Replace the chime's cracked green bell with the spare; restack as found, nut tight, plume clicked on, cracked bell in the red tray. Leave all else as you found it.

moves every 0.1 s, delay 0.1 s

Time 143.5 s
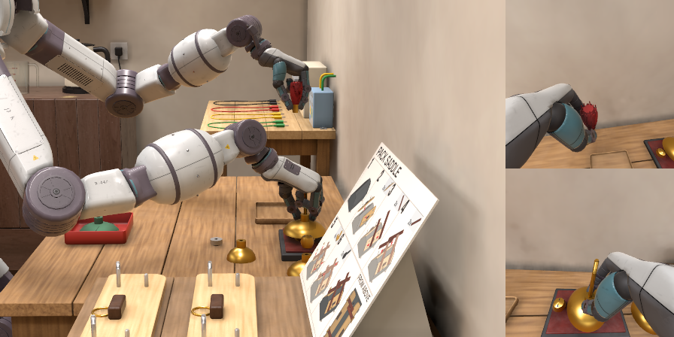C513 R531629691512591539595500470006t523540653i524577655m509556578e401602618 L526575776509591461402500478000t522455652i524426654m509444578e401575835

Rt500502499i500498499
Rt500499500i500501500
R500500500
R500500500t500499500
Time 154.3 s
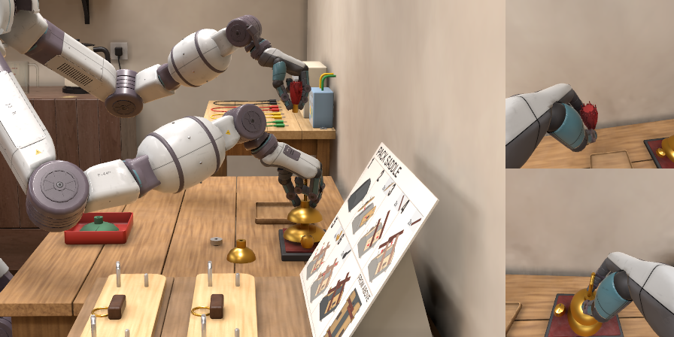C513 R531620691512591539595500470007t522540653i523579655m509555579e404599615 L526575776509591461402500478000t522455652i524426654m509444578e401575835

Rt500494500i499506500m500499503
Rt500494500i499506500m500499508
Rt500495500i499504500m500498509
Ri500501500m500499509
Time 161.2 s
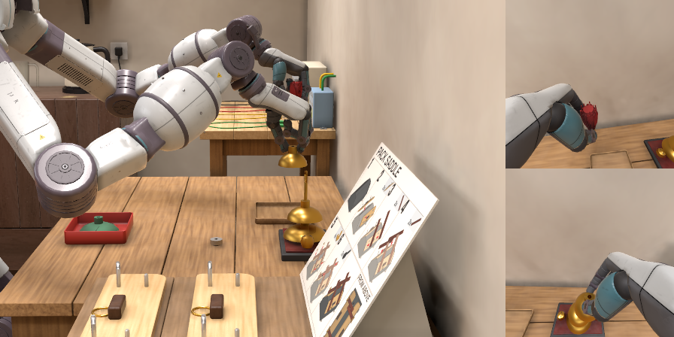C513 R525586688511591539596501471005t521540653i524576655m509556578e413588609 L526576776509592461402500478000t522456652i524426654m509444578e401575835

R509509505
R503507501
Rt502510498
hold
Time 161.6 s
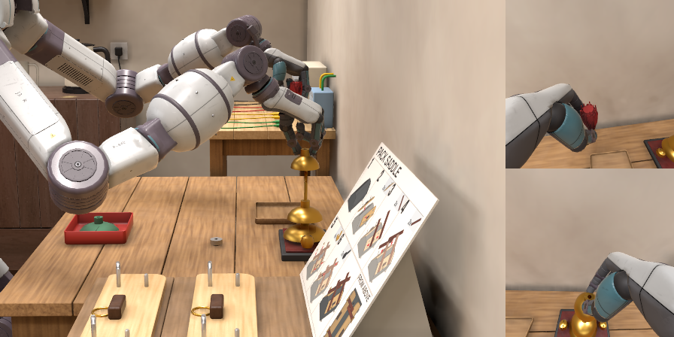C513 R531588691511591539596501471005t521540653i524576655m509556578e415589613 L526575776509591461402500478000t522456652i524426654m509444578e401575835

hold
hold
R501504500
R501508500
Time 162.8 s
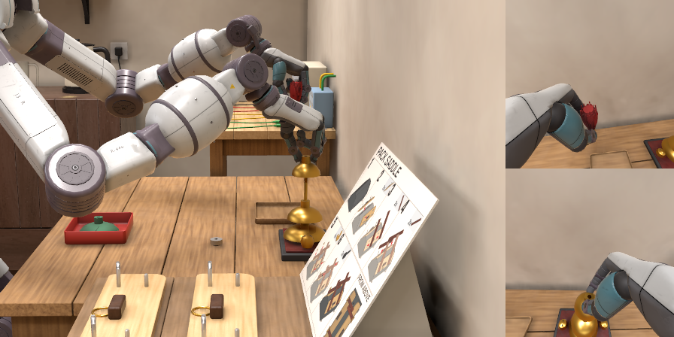C513 R531593691512591539596500471005t522540653i524576655m509556578e414590614 L526575776509591461402500478000t522456652i524426654m509444578e401575835

R500524499
R500526500
R499525500
R499520500
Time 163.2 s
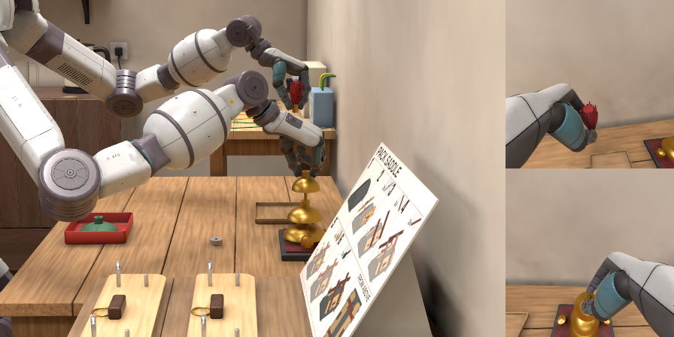C513 R531603691511591539596501471005t522540653i524576655m509556578e411592613 L526575776509591461402500478000t522456652i524426654m509444578e401575835

R500515500
R500511500t502507498i501493498
R500505500t500502499i500498499
Rt500499500i500501500
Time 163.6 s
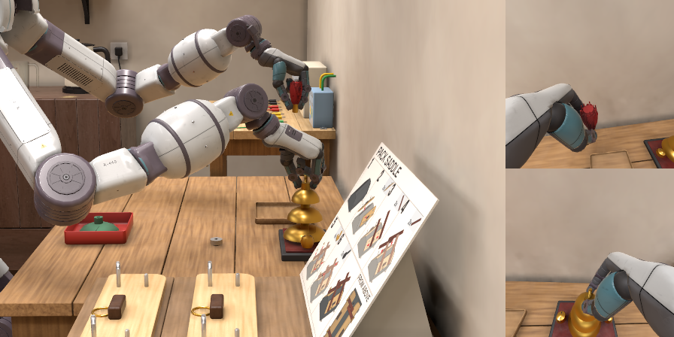C513 R531609691511591539596500471005t522540653i524576655m509556578e408595614 L526575776509591461402500478000t522456652i524426654m509444578e401575835

hold
Rt500499500
Rt500499500i500501500
Rt500497500i500503500
Rt500492500i499508500m500498503
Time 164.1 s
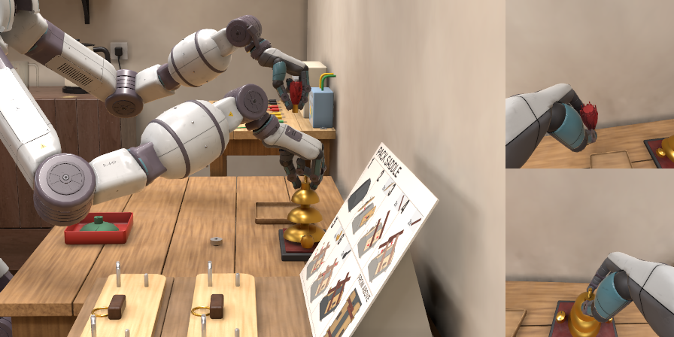C513 R531609691511591539596500471008t522538653i524578655m509556578e408595614 L526575776509591461402500478000t522456652i524426654m509444578e401575835

Rt500494500i499506500m500499507
Rm500501509
Rm500500508
Rm500500506
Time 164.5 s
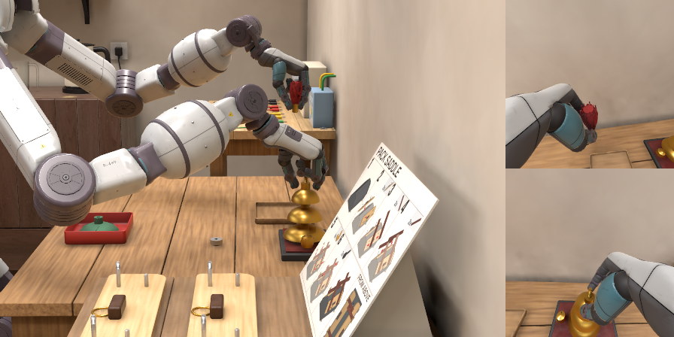C513 R531609691511591539596500471018t522532653i523584655m509555586e408595614 L526575776509591461402500478000t522456652i524426654m509444578e401575835

Rm500499505
hold
hold
R498497493m500500501
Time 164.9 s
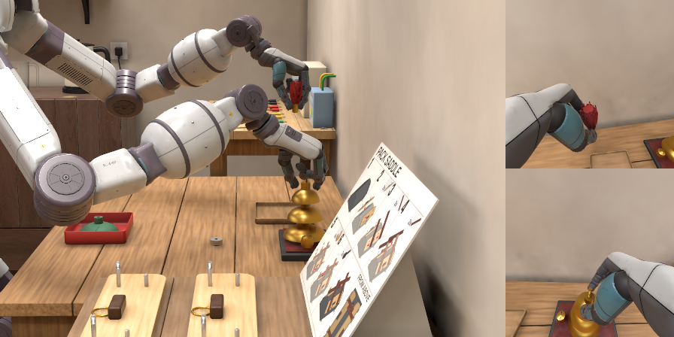C513 R531609691511591539596500471017t522531653i523584655m509554592e408595614 L526575776509591461402500478000t522456652i524426654m509444578e401575835

R495493485
R492488475
R489486467e489490472
R486486462499499500500e485487466
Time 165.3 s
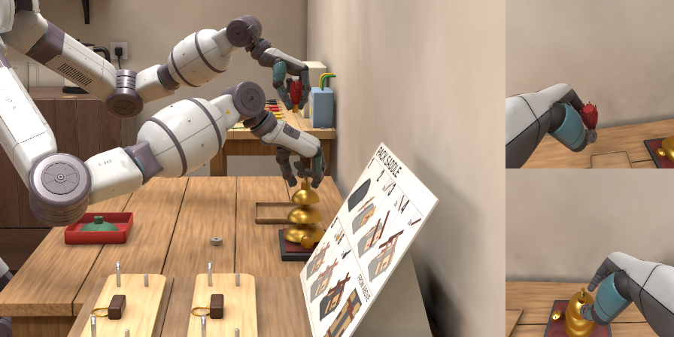C513 R529606685512591539596500471017t522531653i523584655m509554592e406594609 L526576776509591460402500478000t522456652i524426654m509444578e401575835

R483490462498497500500t500499500i500501500
R480499476496491500500t499495500i499505500
R478507493494486499500
R478512505493484499500t500496500
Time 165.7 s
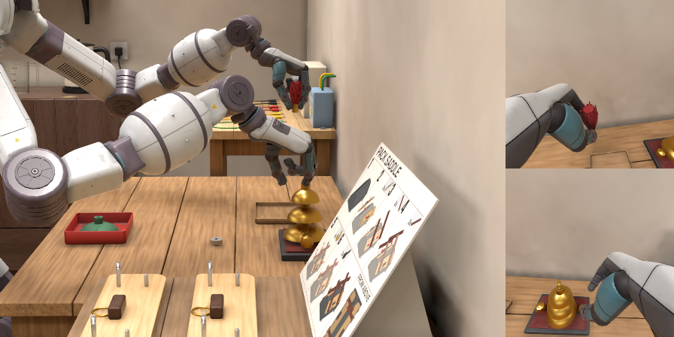C513 R521603671509593536598498479021t521529653i522587655m509554592e398588593 L526575776509591460402500478000t522456652i524426654m509444578e401575835

R479514511493483499500
R479515512493483499500
R479515512493483499500
R479515512493483499500
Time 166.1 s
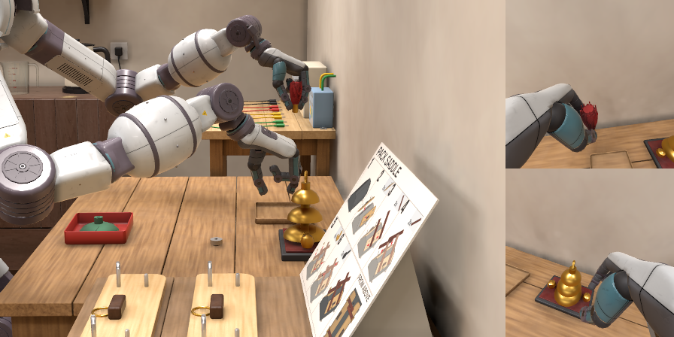C513 R513608674504596528600495501025t521527653i522589655m509554592e395586589 L526575776509591460402500478000t522456652i524426654m509444578e401575835

R480514512493483499500
R479514513493483499500
R479514513493483499500
R479515512493483499500
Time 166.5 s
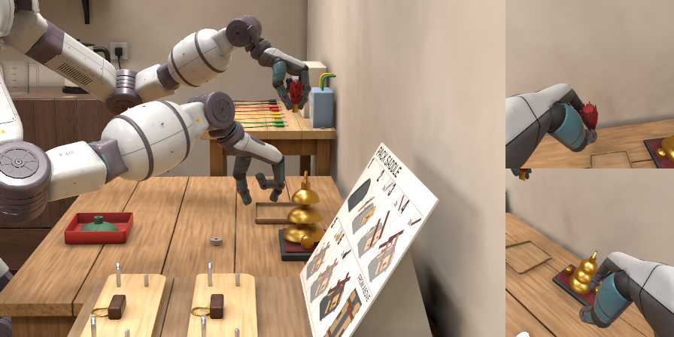C513 R503615680500599517595495529025t521527653i522589655m509554592e394583585 L526575776509591461402500478000t522456652i524426654m509444578e401575835

R479515512493484499500
R478516513493484499500
R477517513493484499500
R475523514494486500500
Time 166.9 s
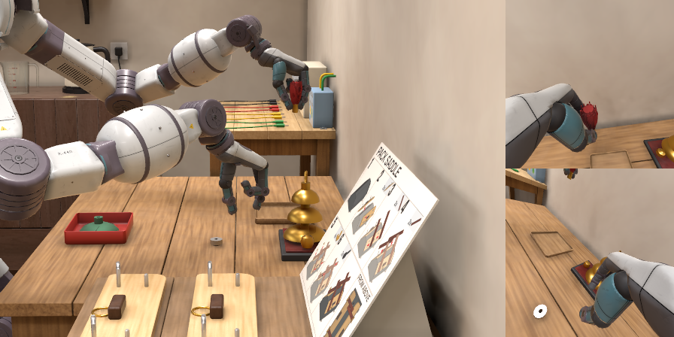C513 R495621684500600507587497549025t521527653i522589655m509554592e394582584 L526575776509591461402500478000t522456652i524426654m509444578e401575835

R475528514496489500500
R480525511498494500500
R487517507
R493509503
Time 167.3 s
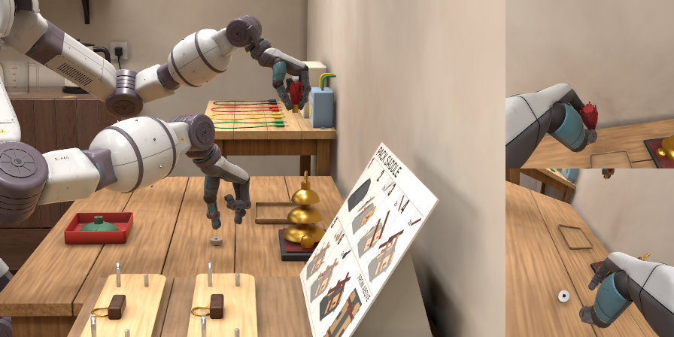C513 R485631689500600500578500562025t521527653i522589655m509554592e391584585 L526576776509591461402500478000t522456652i524426654m509444579e401575835

R497504501
hold
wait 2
R497504505500499500500
R494509511
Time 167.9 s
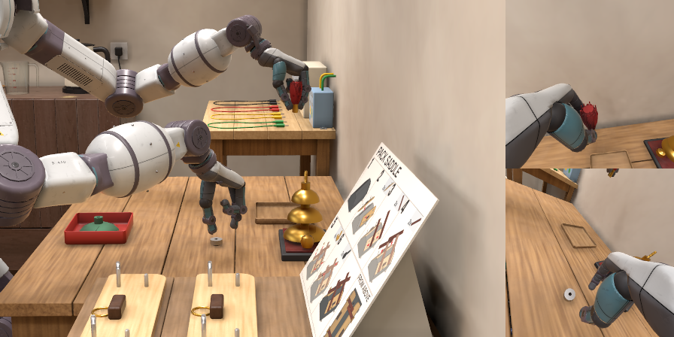C513 R483634689500600500578500562025t521527653i522589655m509554592e390585585 L526575776509591461402500478000t522456652i524426654m509444578e401575835

R490514516
R489515517
R491515513
R495514508t500503500i500498500
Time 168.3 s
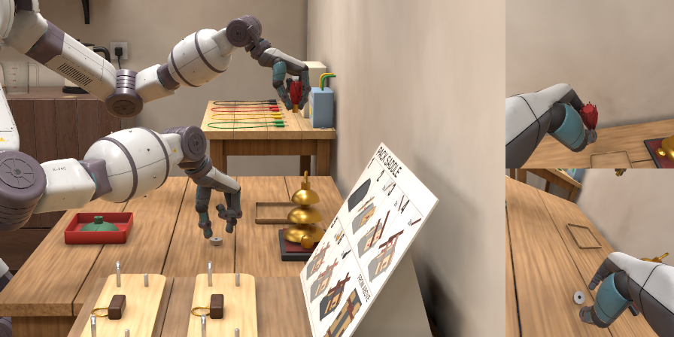C513 R480639695500600500578500563025t521527653i522589655m509554592e389589588 L526576776509591461402500478000t522456652i524426654m509444578e401575835

R498513503t500504499i500497499e499502502
R499511501t500508499i501493499m500500498
R500506500t500501500i500499500m499500501
Rt500504500i500496500m500500499
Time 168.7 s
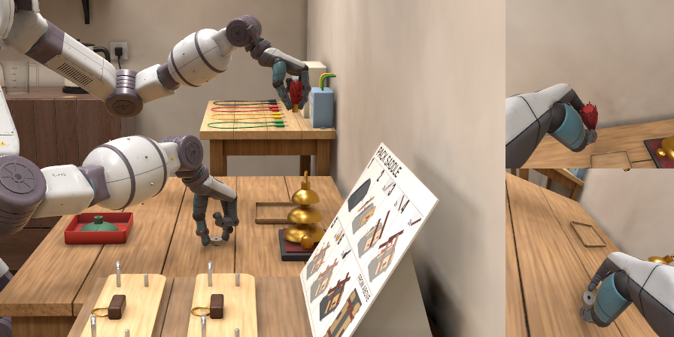C513 R478645697500600500578500563017t522532653i523585654m509554591e388591590 L526575776509591461402500478000t522456652i524426654m509444578e401575835

Rt500497501i500502501m500500502
Rt500500501i500500501m500500501
Rt500503500i501497500
R500501500t500506500i501495500
Rt500506500i501494500
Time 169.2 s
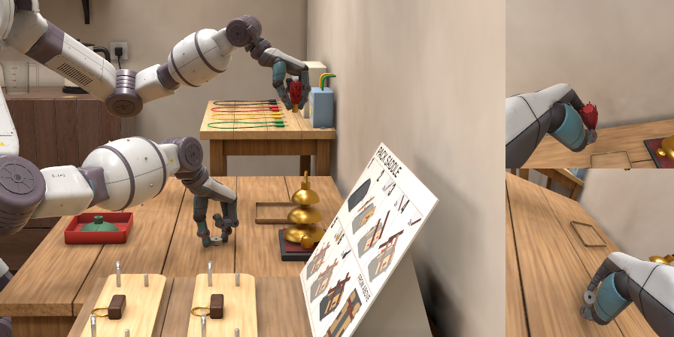C513 R478645697500600500578500563014t522534653i523583655m509554593e388591590 L526575776509591461402500478000t522456652i524426654m509444578e401575835

Rt500502500i500495500
Rt500503499i500497499
Rt501507498i501493498m500500497
Rt501512497i502489497m500499496
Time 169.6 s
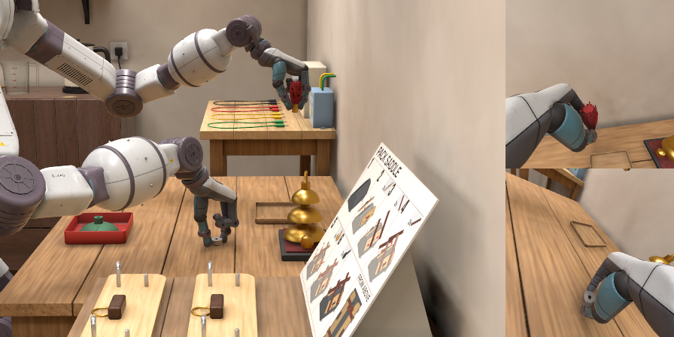C513 R478645697500600500578500563013t522535654i523582655m509554593e388591590 L526575776509591461402500478000t522456652i524426654m509444578e401575835

hold
Rt501512497i502487497m500500496
Rm500500496
Rt500511497m500500496
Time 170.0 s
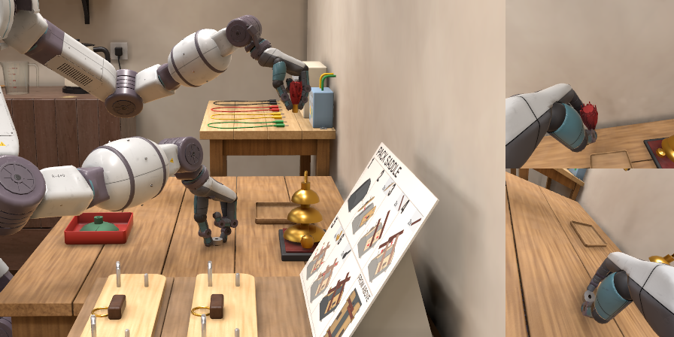C513 R478645697500600500578500563010t522537653i524581655m509554587e388591590 L526575776509591461402500478000t522456652i524426654m509444578e401575835

Rm500500496
R500500500
R500492500m500500496
R500481500t501509498i501489497m500500496
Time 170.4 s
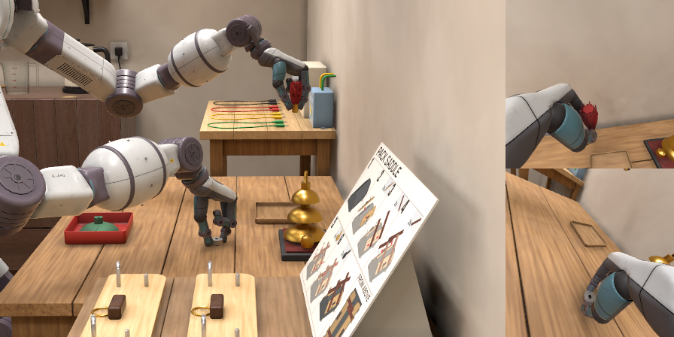C513 R478644697500600500578500563010t521537653i524581655m509554583e388591590 L526575776509591461402500478000t522456652i524426654m509444578e401575835

R502467500500499500500t501508498i501491497
R505457499500498500500t500505499i500494499m500501498
R513452498500494500500t501506499i501493499m500502499
R522452498500490501500t501508498i501492498
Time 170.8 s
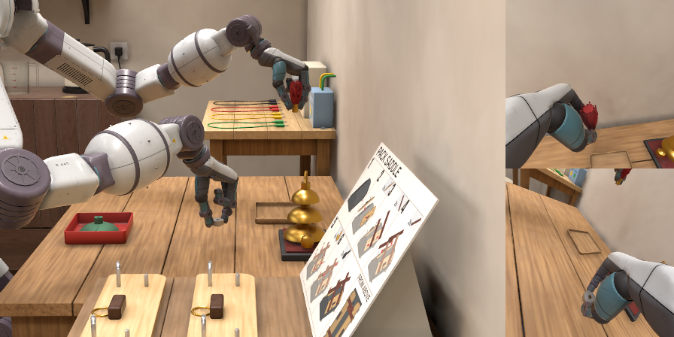C513 R480627697501600500575499566012t521536653i523581655m509555579e394586588 L526575776509591461402500478000t522456652i524426654m509444578e401575835

R531455497500486501500t501509498i501490498
R537457496500483500500t500511497i501490497
R540458495500482500500t501512497i502489497
R540459495500482501500i502488497
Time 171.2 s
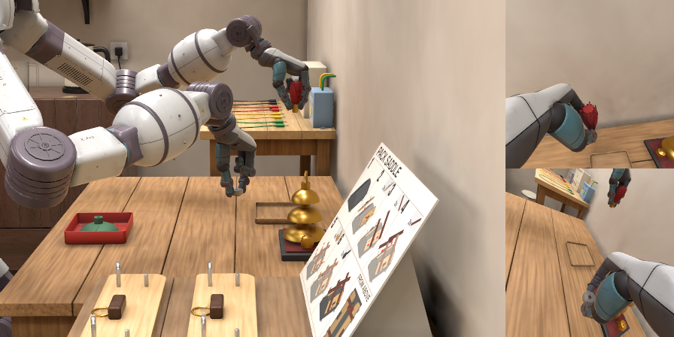C513 R493611696501600500560500580012t522536653i523581655m509556579e404578588 L526575776509591461402500478000t522456652i524426654m509444579e401575835

R541461496500483501500
R544465496500485500500m500500499
R549475495500489500500
R552486495500493500500
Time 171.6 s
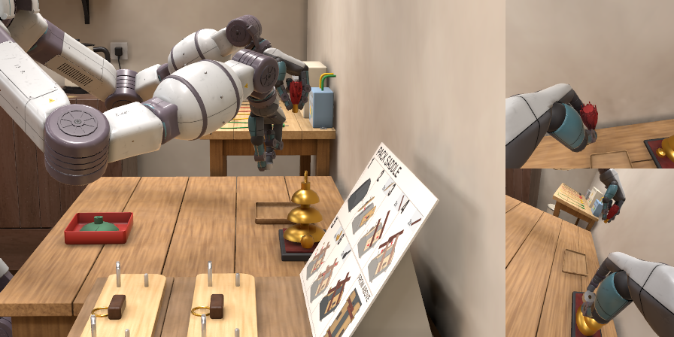C513 R511595694500600500540500592011t522536653i523581655m509556579e420569595 L526575776509592461402500478000t522456652i524426654m509444578e401575835

R548495495
R540500496
R526506497
R513509498
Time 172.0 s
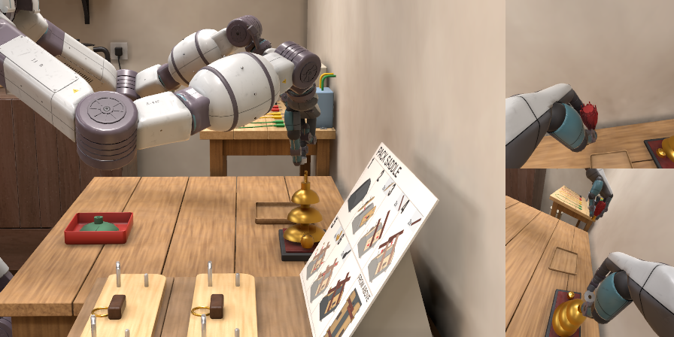C513 R530593692499600500536500593011t522536653i523581655m509556578e433564608 L526576776509591461402500478000t522456652i524426654m509444578e401575835

R504507499
hold
hold
hold
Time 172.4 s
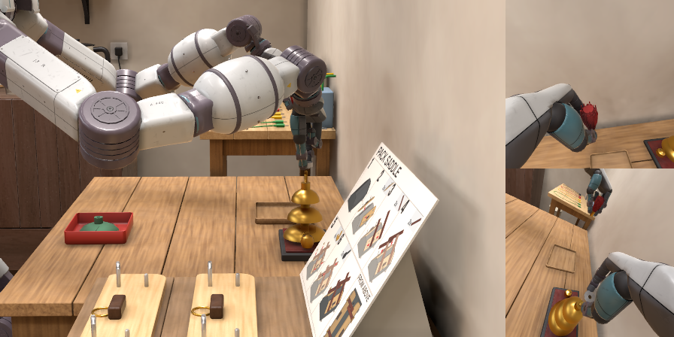C513 R531595692500600500536500593011t522536653i523581655m509556578e433564609 L526575776509591461402500478000t522456652i524426654m509444578e401575835

hold
R500504499
R500507499
R500509499
R500508500
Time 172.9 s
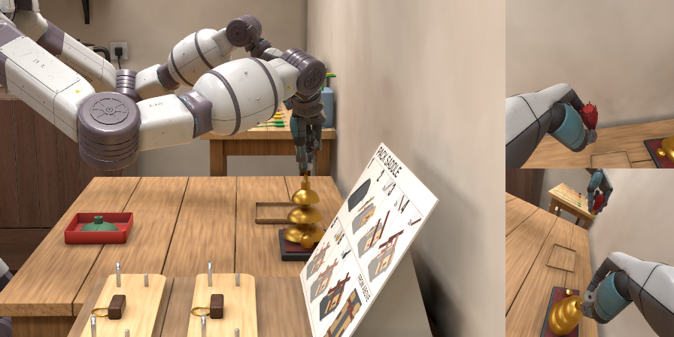C513 R531597692500600500536500593011t522536653i523581655m509556578e432565609 L526575776509591461402500478000t522456652i524426654m509444578e401575835

R500506500
hold
hold
hold
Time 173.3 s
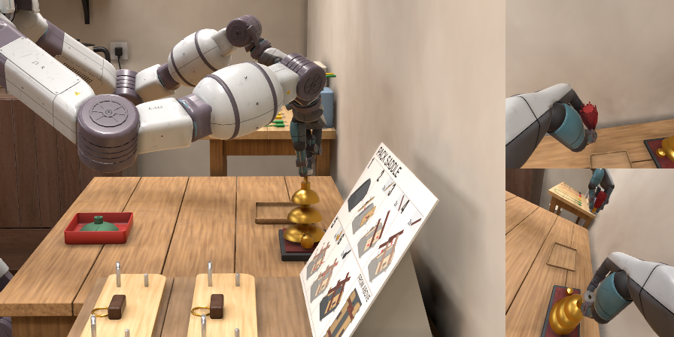C513 R531599692500600500536500593011t522536653i523581655m509556578e432566609 L526575776509591461402500478000t522456652i524426654m509444578e401575835

R500505500t501514496i502486496
R500510500
R500512500
R500509500500503500500
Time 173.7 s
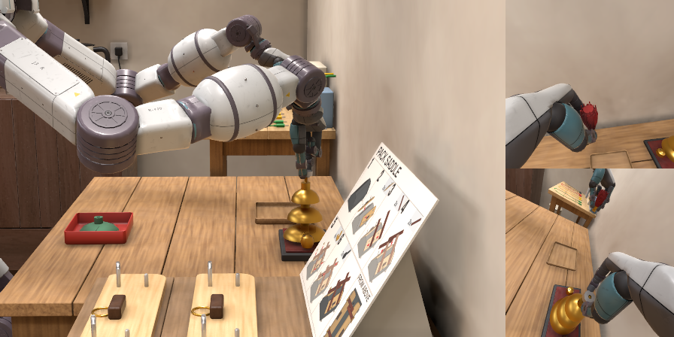C513 R531602692500600500536500593011t522536653i523581655m509556578e431567609 L526575776509591461402500478000t522456652i524426654m509444578e401575835

R500504501500518499500e487522504
R500503500500534499500e478536507
R500503499500543500500
R500503499500546500500
